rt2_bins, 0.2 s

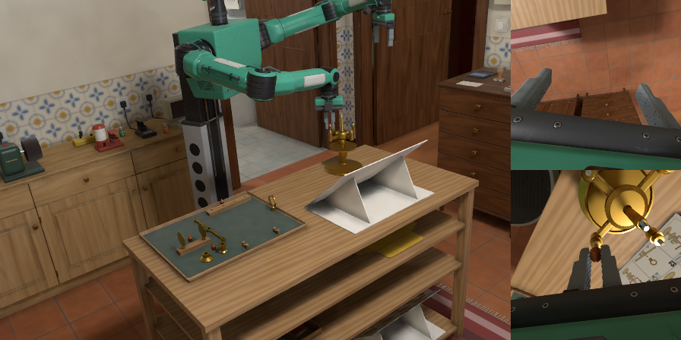R 541 36 212, 0 0 -100, 91 41 0, 14. L 623 420 483, 0 0 -100, -77 64 0, 110. Base. Camera 1444 -1738 902, -54 74 -40, 83 55 -10

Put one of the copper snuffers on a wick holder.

0 128 128 122 128 129 128 255 128 128 128 128 128 128 0 128 128 128
